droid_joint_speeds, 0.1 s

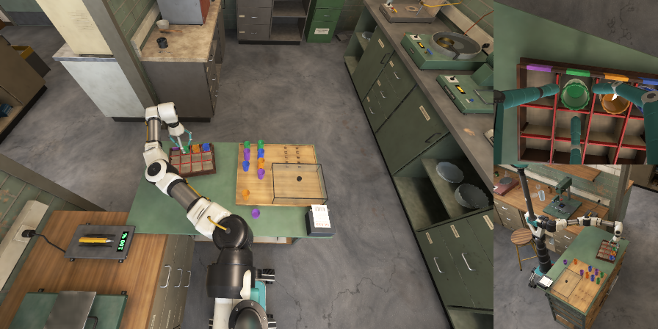R joints 79 33 83 42 -74 -91 118, 391 -796 74, 0 0 -100, -98 20 0, 55, tips 0 -34 199, 29 17 199, -30 17 199. Torso joints 441. Base. Head -88 58. Camera -16 -82 1053, 2 -52 -85, -100 -3 0

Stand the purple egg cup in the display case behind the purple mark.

[-0.50, 0.03, -0.73, 0.10, 1.03, -0.35, 0.15, 0.68, 0.000, 0.000, 0.000, 0.000, 0.000, 0.000, 0.000, 0.000, 0.000, 0.091, 0.000, 0.000, 0.00, 0.00, 0.00]
